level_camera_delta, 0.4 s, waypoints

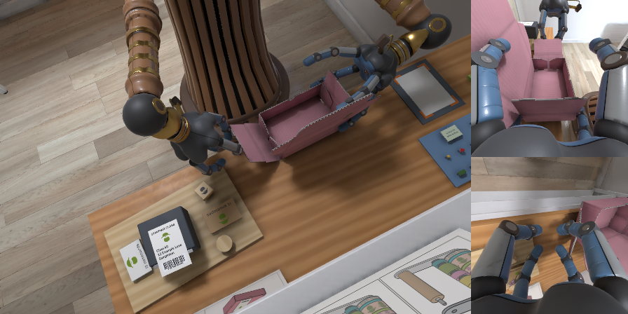R -86 731 285, 44 90 9, 86 -39 -32, 48, tips 0 -34 179, 34 0 179, 0 34 179, -34 0 179. L 196 684 412, -86 31 -41, -50 -67 55, 193, tips 0 107 179, 106 0 179, 1 -105 179, -105 2 179. Base. Camera 1601, -7 94 34, 100 7 0

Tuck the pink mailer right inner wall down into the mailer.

R537471519488503520501t500500500i501500500m501501500r500500500 L500502501500500501485t500500500i502499499m465530501r527465501 B500500500
